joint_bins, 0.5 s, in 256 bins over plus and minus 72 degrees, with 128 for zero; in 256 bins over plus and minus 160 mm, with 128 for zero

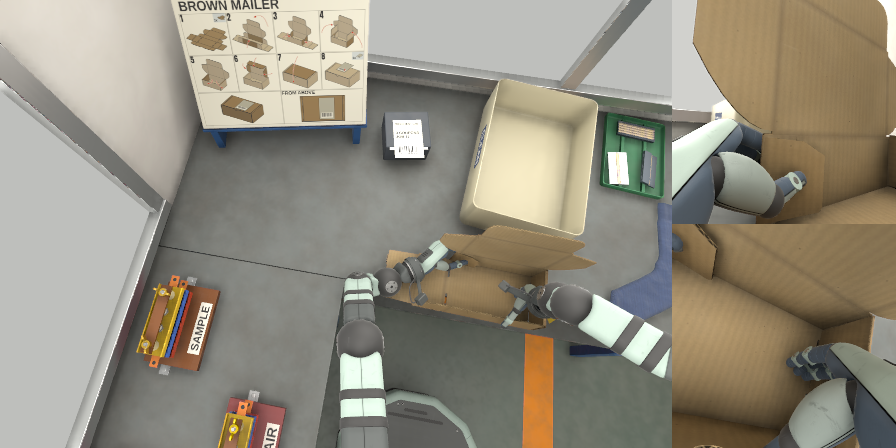R joints 106 13 60 86 68 -9 14, 497 -82 859, -41 23 -88, 75 -47 -47, 81, tips 13 -17 100, 18 93 102, 4 95 103, -7 96 99. L joints 76 11 6 45 -76 18 -4, 599 36 857, 6 -94 -34, -86 12 -49, 0, tips 17 -37 101, 18 -53 107, 3 -45 105, -10 -39 101. Torso joints 710. Base. Camera 304 302 1827, 32 6 -94, 17 -98 0

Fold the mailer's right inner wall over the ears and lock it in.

131 132 125 133 121 129 109 255 128 130 129 128 128 128 128 128 128 124 127 128 128 128 128 128 128 128 128 0 128 128 128 128 128 128 128 128 128 129 129 127 128 128 128 128
